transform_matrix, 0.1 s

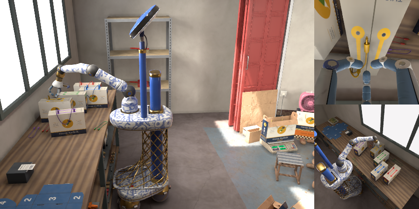R 713 -135 225, 35 5 -94, 37 91 18, 21, tips 0 -18 133, 16 10 132, -16 9 132. Base. Camera -35 2240 1039, -6 -93 -36, -100 7 -1
matrix: -0.864 0.368 0.345 0.713 0.408 0.912 0.050 -0.135 -0.296 0.184 -0.937 0.225; gripper: 0.021; thumb: 0.000 -0.018 0.133; index: 0.016 0.010 0.132; middle: -0.016 0.009 0.132
base: 0.000 0.000 0.000

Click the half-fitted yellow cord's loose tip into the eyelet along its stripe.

matrix: -0.857 0.383 0.345 0.713 0.423 0.905 0.044 -0.136 -0.296 0.184 -0.937 0.204; index: 0.016 0.009 0.132; middle: -0.016 0.009 0.133
